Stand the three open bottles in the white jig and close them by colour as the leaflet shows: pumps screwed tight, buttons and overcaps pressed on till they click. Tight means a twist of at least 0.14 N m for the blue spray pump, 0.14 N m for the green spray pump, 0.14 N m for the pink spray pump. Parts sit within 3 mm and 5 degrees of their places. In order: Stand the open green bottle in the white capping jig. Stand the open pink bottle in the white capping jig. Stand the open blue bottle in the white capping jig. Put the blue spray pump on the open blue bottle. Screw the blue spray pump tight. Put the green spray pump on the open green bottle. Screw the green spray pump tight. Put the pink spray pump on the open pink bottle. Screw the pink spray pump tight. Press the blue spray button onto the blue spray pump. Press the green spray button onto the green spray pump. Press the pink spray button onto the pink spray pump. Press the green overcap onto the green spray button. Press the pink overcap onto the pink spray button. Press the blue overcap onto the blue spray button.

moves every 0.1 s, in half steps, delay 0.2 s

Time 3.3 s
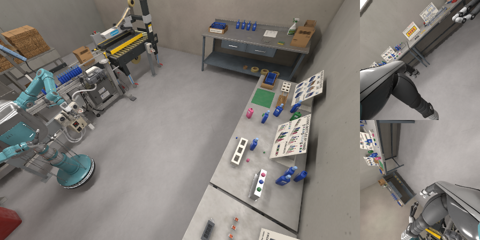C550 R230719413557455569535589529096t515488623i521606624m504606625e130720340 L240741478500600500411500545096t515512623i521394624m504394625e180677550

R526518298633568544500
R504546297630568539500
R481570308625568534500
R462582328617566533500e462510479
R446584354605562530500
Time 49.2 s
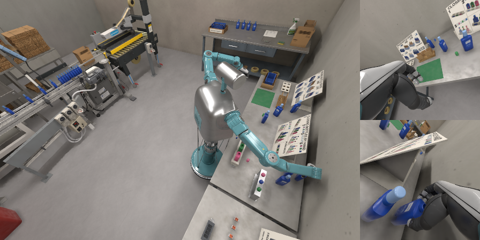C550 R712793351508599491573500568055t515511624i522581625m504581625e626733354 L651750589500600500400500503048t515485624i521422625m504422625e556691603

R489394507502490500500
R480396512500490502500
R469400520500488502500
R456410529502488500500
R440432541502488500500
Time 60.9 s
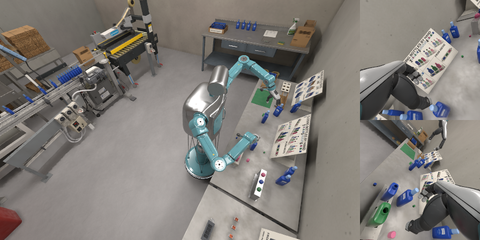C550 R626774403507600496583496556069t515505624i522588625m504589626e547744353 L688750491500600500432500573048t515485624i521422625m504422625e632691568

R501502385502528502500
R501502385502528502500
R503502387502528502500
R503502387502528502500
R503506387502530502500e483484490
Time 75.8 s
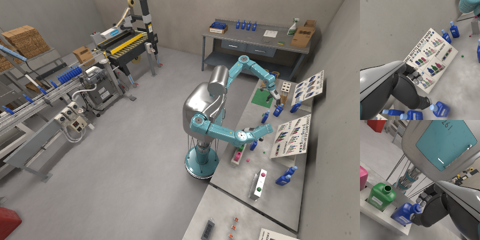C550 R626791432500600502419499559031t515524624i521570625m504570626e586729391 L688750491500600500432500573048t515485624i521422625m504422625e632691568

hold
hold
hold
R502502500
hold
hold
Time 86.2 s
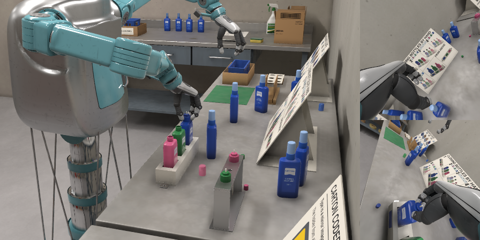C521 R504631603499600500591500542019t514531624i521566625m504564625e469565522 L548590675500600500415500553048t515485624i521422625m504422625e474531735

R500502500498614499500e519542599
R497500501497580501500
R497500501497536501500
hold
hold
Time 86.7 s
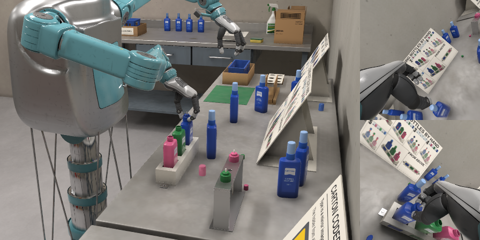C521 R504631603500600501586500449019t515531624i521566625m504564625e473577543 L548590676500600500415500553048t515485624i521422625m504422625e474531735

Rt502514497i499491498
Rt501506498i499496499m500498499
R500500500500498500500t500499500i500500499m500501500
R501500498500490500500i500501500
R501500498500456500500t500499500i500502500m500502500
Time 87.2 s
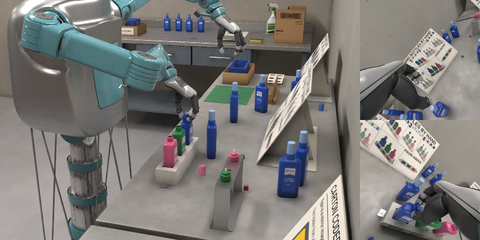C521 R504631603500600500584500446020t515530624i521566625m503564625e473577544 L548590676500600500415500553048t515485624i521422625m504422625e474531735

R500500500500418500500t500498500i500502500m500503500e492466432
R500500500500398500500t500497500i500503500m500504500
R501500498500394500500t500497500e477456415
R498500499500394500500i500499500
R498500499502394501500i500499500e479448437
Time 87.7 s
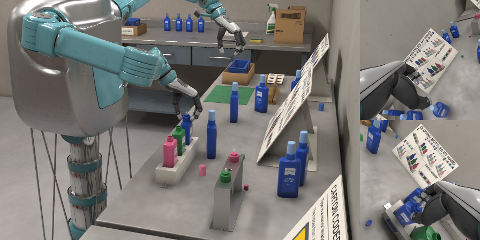C521 R504632603500600500600500503028t515526624i521570625m503568625e472572532 L548590675500600500415500553048t515485624i521422625m504422625e474531735

R500500500502396501500t500499500
R500498500502400501500m500501500e502420490
R500496500502418501500t500499500i500501500e510414513
R504496502503438499500t500499500
R506498500503450499500t500499500m501500500e506488511
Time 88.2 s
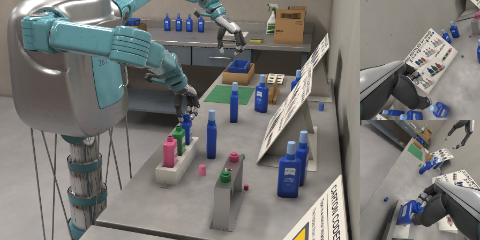C521 R504632603499600499564501577030t515525624i521569625m503569625e468556520 L548590675500600500415500553048t515485624i521422625m504422625e474531735

R504500500502452501500e497542492
R502498501500444500500e492584488
R500498500500428500500e492600503
R498502499500416500500
R500502500500406500500
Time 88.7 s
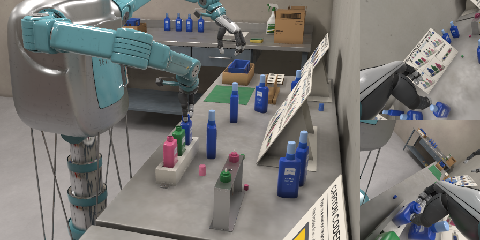C521 R505631603500600500511500599031t515524624i521570625m504570625e469558521 L548590675500600500415500553048t515485624i521422625m504422625e474531735

R499500502501398498500
R499500502501394498500
R500500500498394499500
R500500500498394499500e524486618
R500500500497400497500
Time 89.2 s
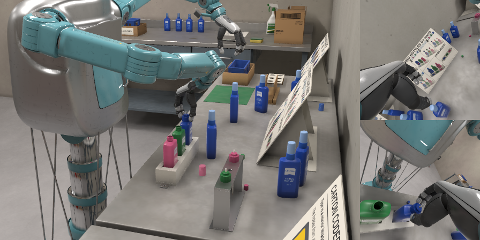C521 R504631603500600501436499577031t515524624i521570625m504570625e474571537 L548590676500600500415500553048t515485624i521422625m504422625e474531735

R502500501497436497500
R503500499496476498500
hold
hold
hold
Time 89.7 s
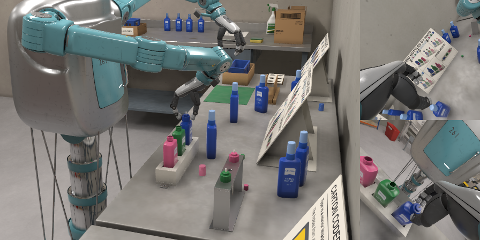C521 R504631603499600501402499521031t515524624i521570625m504570625e477569559 L548590676500600500415500553048t515485624i521422625m504422625e474531735

hold
Rt500505500i500496500m500496500
hold
Rt500505500i500496500m500496500
Rt500504500i500496500m500496500
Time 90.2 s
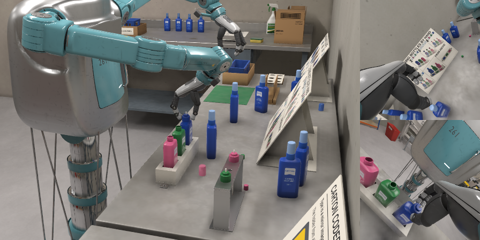C521 R504631603500600500402500521027t515526624i521568625m504568625e477569559 L548590676500600500415500553048t515485624i521422625m504422625e474531735

Rt500499500i500501500m500496500
Rm500496500
Rt501506499i500497500m499500500
Rt501515496i499491498m500499499
Rm500498499
Rt501513496i500491497m500496498
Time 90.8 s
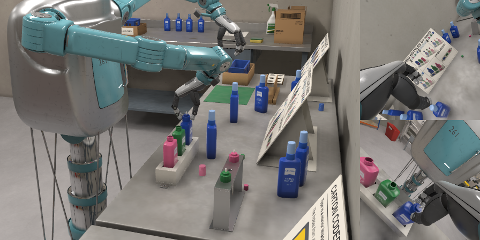C521 R504631603500600500402500521023t515527625i521567625m504564625e477568559 L548590676500600500415500553048t515485624i521422625m504422625e474531735

R500500500500524500500t502514496i500490497
R500502500500568500500e495506424
R501502498500602500500i499490497
R501500498500614500500t502516496i499489497m501496499
R500500500502614501500t503518494i499488496m501495498e465500381
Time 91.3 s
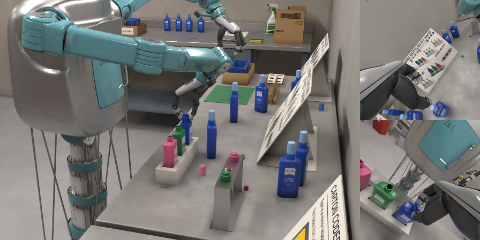C521 R504631603500600500409500542020t514530624i522565625m504564624e476569552 L548590676500600500415500553048t515485624i521422625m504422625e474531735

R500500500502614501500t503520494i499487496
R500500500502606501500e468472415
R500500500503588499500e479456441
R500500500503572499500
R500500500502566501500
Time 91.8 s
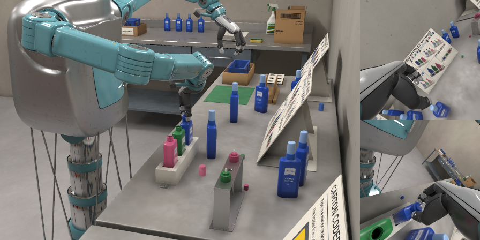C521 R505632603500600499488501599019t514530624i522565625m504563624e469567524 L548590676500600500415500553048t515485624i521422625m504422625e474531735

R497500501501566503500e494480484
R497502501501564503500e487526484
R499500502502566501500e480566485
R500502500500578500500t505519494i499486496e477590497
R503502499498598499500
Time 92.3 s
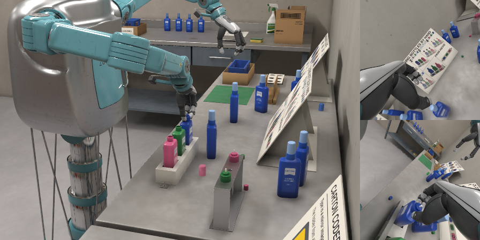C521 R504632603499600500548500588019t513530624i522565625m504564624e467561518 L548590676500600500415500553048t515485624i521422625m504422625e474531735

R503502499498612499500
R502502501500618500500
R503502499500616500500e525542586
R501502498498610499500
R502502496497600501500t510520494i498489497m500493498e518526592
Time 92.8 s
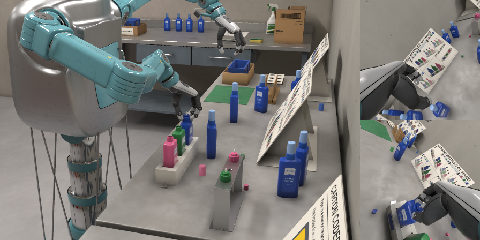C521 R504632603499600501596500530019t513530624i522565625m504564624e465581525 L548590676500600500415500553048t515485624i521422625m504422625e474531735

R499502497497586501500e517510579
R500502496497570501500t513520493m500492497e516496561
R499502493497554501500e516484546
R497502492497536501500t507520493m500488496e513478525
Rt499514496m500487496
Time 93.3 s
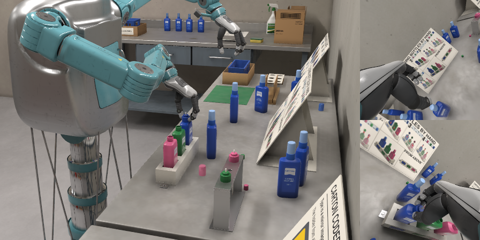C521 R505631604501600501580500440016t514531624i521559624m505566625e470585546 L548591676500600500415500553048t515485624i521422625m504422625e474531735

Rt495512496i500495498m500491498
Ri500495498m500493498
Rt494508497i500494498
Rt494505498i500497499m500494498
Rt492493502i500506501m500501500
Rt492480503i500515502m500508500
Rt491477504i500517502m500510500
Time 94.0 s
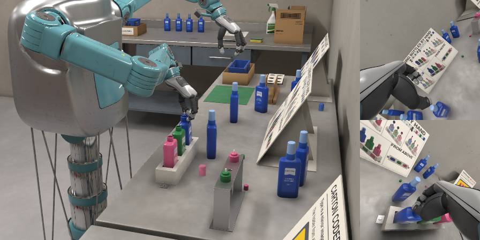C521 R505631603501600500570499428000t524544621i521555623m504563625e472583550 L549591676500600500415500553048t515485624i521422625m504422625e474531735

R493504497501500503500t489475503m500509500
Rt487474503i500505500m500504500
Rt485473503
Rt486479500
R498500499499498502500t499500500
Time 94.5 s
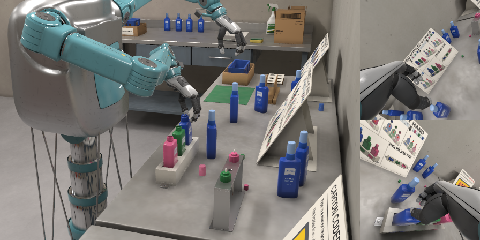C521 R506631602502600501568499427023t524535621i521572625m504573625e472583550 L549591675500600500415500553048t515485624i521422625m504422625e474531735

Rt505508500
R502500501t506510500
Rt503506500
Rt501500500i500502500m500502500
R500488500i500503500m500503500e507484499
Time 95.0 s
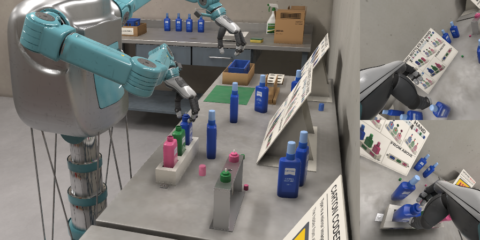C521 R504632603500600500569500428041t514518624i521573625m504573625e472583550 L548590676500600500415500553048t515485624i521422625m504422625e474531735

R500470500e514462497
R500448494500494500500i500501500e516450487
R502430484500484500500e513440469
R507434462500474500500e505440441
R512452440500466500500e492448414
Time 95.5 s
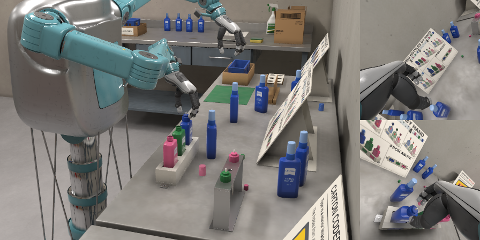C521 R504627603500600500570500429043t515518624i521576625m504576625e474576549 L548590676500600500415500553048t515485624i521422625m504422625e474531735

R515472422500462500500e476462392
R518482410500460500500e460468384
R518488404500460500500
R518492399500462500500
R521496398500462500500
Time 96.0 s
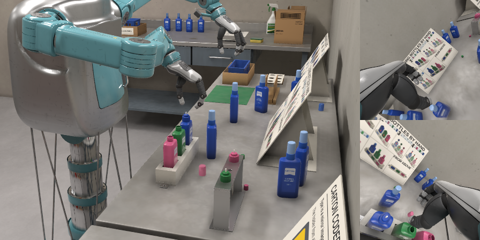C521 R508614586500600500589500454043t515518624i521576625m504576625e470564526 L548590676500600500415500553048t515485624i521422625m504422625e474531735

R522498394500460500500
R520500394500460500500e413480418
R521500392500462500500
R521500392500462500500
R520500394500460500500
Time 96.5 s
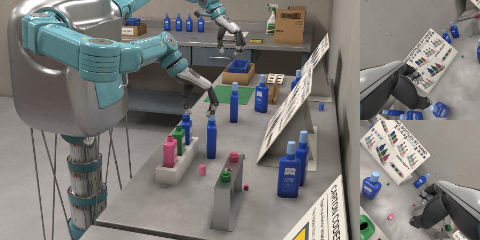C521 R513613559500600500599500489043t515518624i521576625m504576625e450559499 L548590676500600500415500553048t515485624i521422625m504422625e474531735

R520502394500460500500
R520502394500460500500
R522502394501460498500
R522502396499460497500
R520508400498460499500
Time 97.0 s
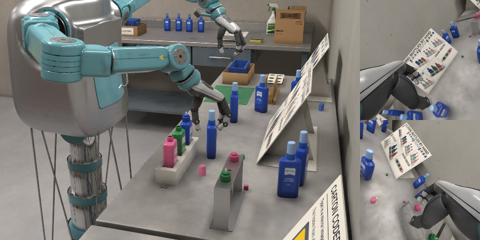C521 R519613530499600501597501524043t515518624i521576625m504576625e433557488 L548590676500600500415500553048t515485624i521422625m504422625e474531735

R520512404498460499500
R518522414500460500500
R514530424500462500500
R509536447498470499500
R504540476498482499500
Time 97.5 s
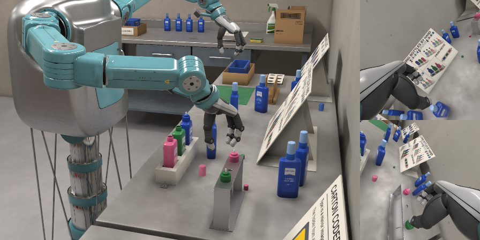C521 R525616504500600501582500557043t515518624i521576625m504576625e436561490 L548590676500600500415500553048t515485624i521422625m504422625e474531735

R501532492498492499500
hold
hold
hold
R500500500
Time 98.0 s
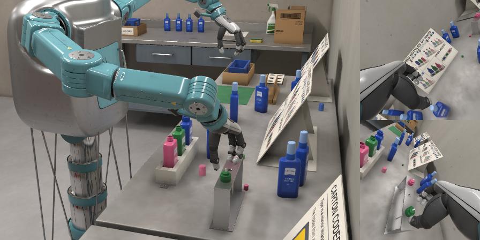C521 R526624497500600501572499569043t515518624i521576625m504576625e443566495 L548590676500600500415500553048t515485624i521422625m504422625e474531735

hold
R502508501t500501500
R505520504t501507500i500496500m500498500
R504530506t500502500i500498500
R502534505t500505500i500497500m500498500e506508507
R502532501t501512498i500492499m500495499
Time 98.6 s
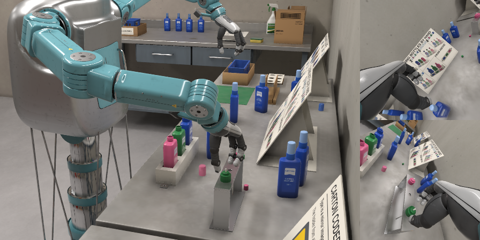C521 R526626497500600500573500569041t515520624i521575625m504576625e443567495 L548590676500600500415500553048t515485624i521422625m504422625e474531735

R500528500t500502500i500499500m500499500
R500520500t500495500i500502500
R500508500t499492501
hold
hold
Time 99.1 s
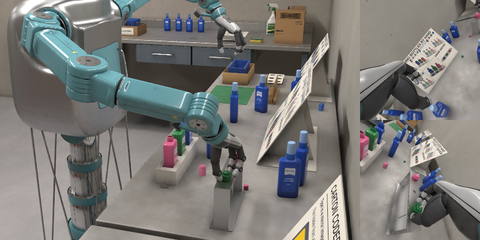C521 R527633498500600501573500569034t515524624i521572625m504573625e445570497 L548590676500600500415500553048t515485624i521422625m504422625e474531735

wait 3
R501500498
hold
R500498500
hold
hold
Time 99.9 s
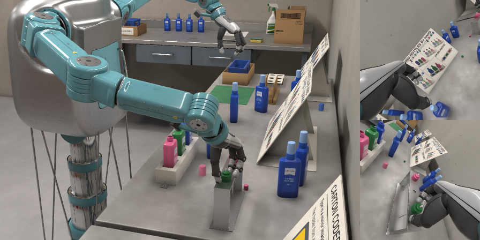C521 R527633498500600500573500569037t515521624i521573625m504573625e445570497 L548590676500600500415500553048t515485624i521422625m504422625e474531735

Rt500504500i500498500m500497500
Rt500506500i500496500m500496500
Rm500496500
Rt500505500i500496500m500496500
Rt500504500i500496500m500496500
Rt500504500i500496500m500496500
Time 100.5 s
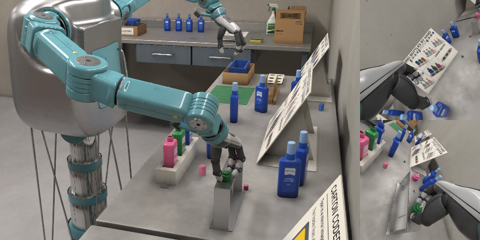C521 R527633498500600500573500569028t515526624i521569625m504569625e445570497 L548590676500600500415500553048t515485624i521422625m504422625e474531735

Rt500501500i500496500m500496500
Ri499500500m499500500
Rt500506498i500498499m500500499
Rt501509498i500497499m500499499
R500498500
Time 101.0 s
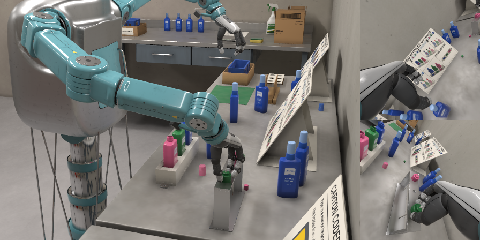C521 R527633498500600500573500569023t515528625i521566625m504566625e445570497 L548590676500600500415500553048t515485624i521422625m504422625e474531735

R500482500500496500500i500495499m500497499
R500458500500492500500
R500428500500486500500
R500404500500480500500
R500394500500478500500
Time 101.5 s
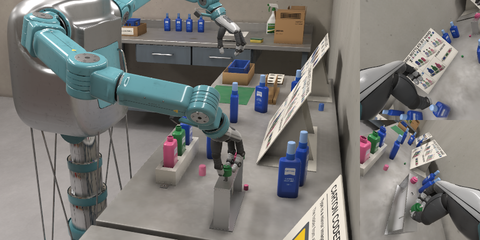C521 R527627498500600500570500572021t515530624i521566625m504566625e445568497 L548590676500600500415500553048t515485624i521422625m504422625e474531735

R500392500500476500500
R499394502500470500500
R499400508500466500500
R495408517499464502500
R492418525499462502500
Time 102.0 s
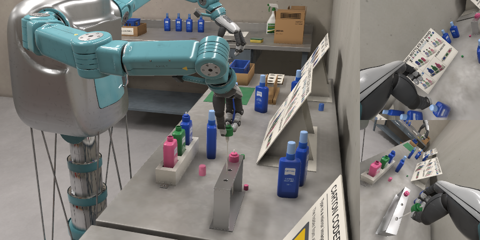C521 R526599498501600500551499586021t515530624i521566625m504566625e450557499 L548590675500600500415500553048t515485624i521422625m504422625e474531735

R488428534499462502500
R487436542500462500500
R484446550500462500500e510466517 Le500500500
R481454557499462502500
R477462566499462502500
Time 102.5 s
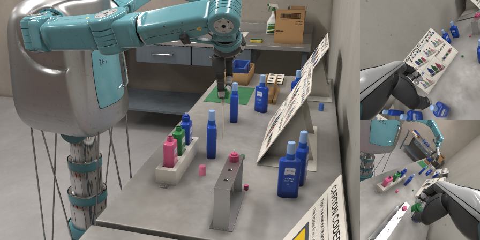C521 R524581505501600500522500597021t515530624i521566625m504566625e460545508 L548590676500600500415500553048t515485624i521422625m504422625e474531735

R475470576502462501500
R472480582502462501500
R470486587502462501500
R467492595502464501500
R467498599500464500500e504506502
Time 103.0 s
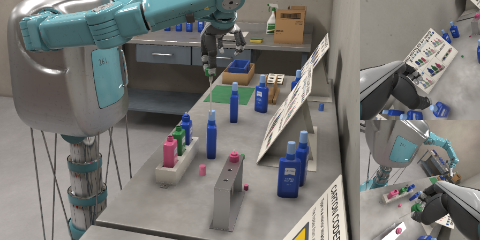C521 R517571526500600500484500599021t515530624i521566625m504566625e458541507 L548590676500600500415500553048t515485624i521422625m504422625e474531735

R467500601502462501500e511504511
R467502601502462501500e516502518
R468508597502462501500e520504524
R470512592502462501500
R472520584502462501500
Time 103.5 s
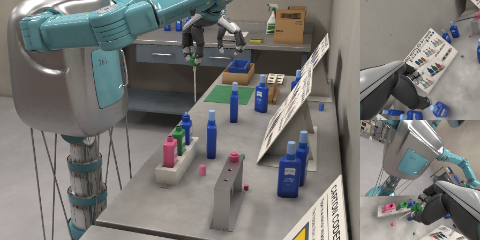C521 R508571552500600500451500587021t515530624i521566625m504566625e460543509 L548590676500600500415500553048t515485624i521422625m504422625e474531735

R474526578502462501500
R477534571500464500500
R481542561500464500500
R483554551502462501500
R487562542502462501500e518524534
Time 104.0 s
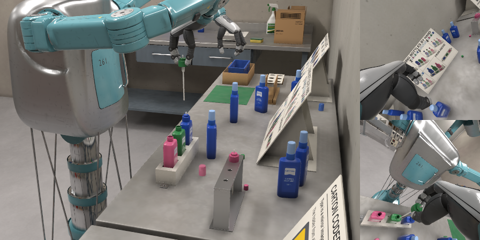C521 R501577572500600500424500565021t515530624i521566625m504566625e467546518 L548590676500600500415500553048t515485624i521422625m504422625e474531735

R490574530500464500500e516514530
R494578519500468500500e512516524
R497566507500478500500
R499546502
R501522498501498498500
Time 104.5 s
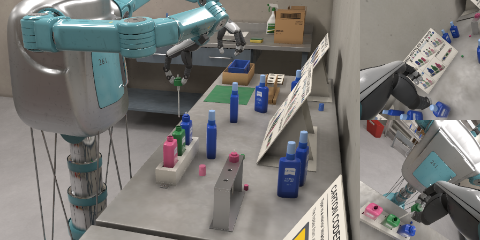C521 R498594581500600500408499540021t515530624i521566625m504566625e472552527 L548590676500600500415500553048t515485624i521422625m504422625e474530735

R500508500
hold
hold
R499506497
R497514492
R496530494
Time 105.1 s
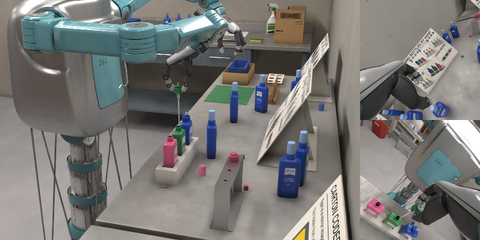C521 R498600581500600501407500536021t515530624i521566625m504566625e472555528 L548590676500600500415500553048t515485624i521422625m504422625e474531735

R499546497
R502570501
R503588503e499538508
R501592503
R502582501
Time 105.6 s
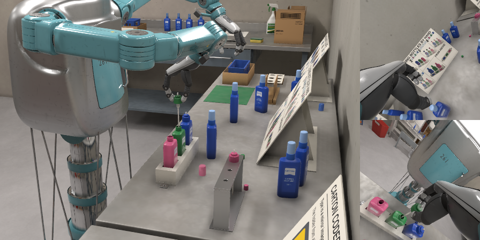C521 R498610580500600501407500536021t515530624i521566625m504566625e472561527 L548590676500600500415500553048t515485624i521422625m504422625e474531735

R500558500
R500534500
R500522500
R500516500
R500510500
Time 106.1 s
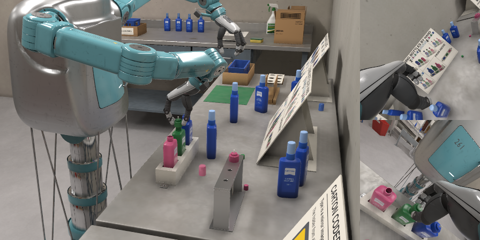C521 R498628581500600501407500536021t515530624i521566625m504566625e471569530 L548590676500600500415500553048t515485624i521422625m504422625e474531735

hold
hold
R499504497500546500500e483502463
R498504499500592500500
R497502497500614500500
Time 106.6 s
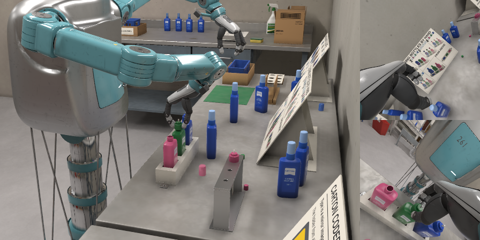C521 R498630581500600501408500539021t515530624i521566625m504566625e471570530 L548590676500600500415500553048t515485624i521422625m504422625e474530735

R497502497499616502500e438504409
R498502499501616503500
R498502499502614501500
R498502499503604499500e450482444
R498502499502590501500
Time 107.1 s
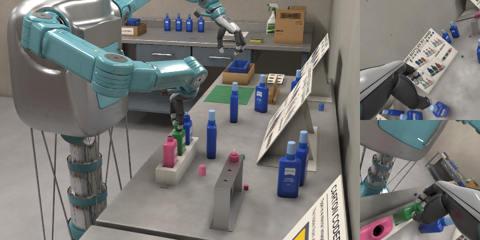C521 R497631581500600499484501599021t514530624i522565625m504566625e458571509 L548590676500600500415500553048t515485624i521422625m504422625e474531735

R497502501502584501500e470500474
R497504501502582501500
R497504501502582501500
R500504500500588500500
R502502501500602500500
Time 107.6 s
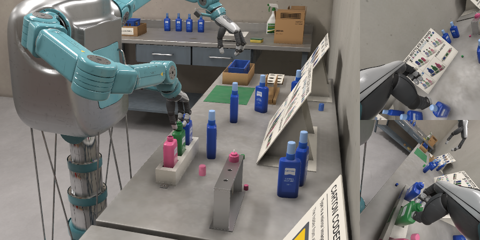C521 R497631581500600500560500580021t514530624i522565625m504566625e449570500 L548590676500600500415500553048t515485624i521422625m504422625e474531735

R502502501500614500500
R502502501501618498500
R502502501501618498500e546560588
R502502501498616499500
R502502501497594501500
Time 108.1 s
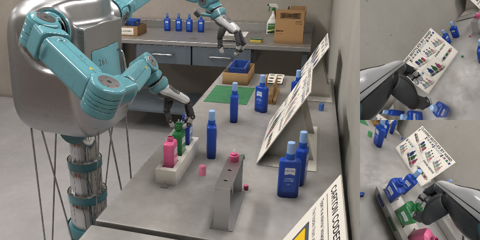C521 R497631582500600501600500497021t514530624i522565625m504566625e451585509 L548590676500600500415500553048t515485624i521422625m504422625e474531735

R500502500498552499500
hold
hold
hold
R501502498499500502500t501503499i499497499m500499500
